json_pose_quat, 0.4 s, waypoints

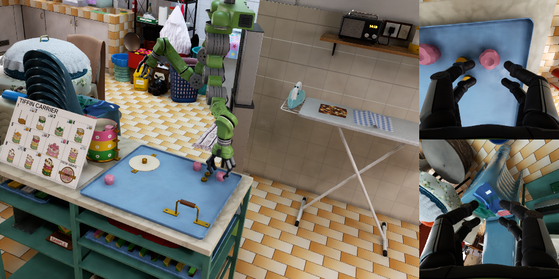R 516 -265 992, 52 -9 -85, -39 86 -33, 35, tips 18 -26 147, 18 25 146, -18 25 146, -18 -26 146. L 25 652 876, -1 -3 -100, -88 48 0, 51, tips 18 34 147, 18 -33 146, -18 -33 146, -18 33 146. Base. Camera 189 2063 1761, -6 -89 -46, -99 1 11
{"right": {"position": [0.516, -0.265, 0.992], "rotation": [0.248, -0.239, 0.932, -0.111], "gripper": 0.035, "thumb": [0.018, -0.026, 0.147], "index": [0.018, 0.025, 0.146], "middle": [-0.018, 0.025, 0.146], "ring": [-0.018, -0.026, 0.146]}, "left": {"position": [0.025, 0.652, 0.876], "rotation": [0.012, 0.510, -0.860, 0.008], "gripper": 0.051, "thumb": [0.018, 0.034, 0.147], "index": [0.018, -0.033, 0.146], "middle": [-0.018, -0.033, 0.146], "ring": [-0.018, 0.033, 0.146]}, "base": [0.000, 0.000, 0.000]}

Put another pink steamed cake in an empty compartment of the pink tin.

{"right": {"gripper": 0.036, "index": [0.018, 0.026, 0.146], "middle": [-0.018, 0.026, 0.146]}, "left": {"position": [0.025, 0.652, 0.854], "rotation": [0.011, 0.511, -0.860, 0.007], "gripper": 0.032, "thumb": [0.018, 0.023, 0.147], "index": [0.018, -0.023, 0.146], "middle": [-0.018, -0.023, 0.146], "ring": [-0.018, 0.023, 0.146]}}
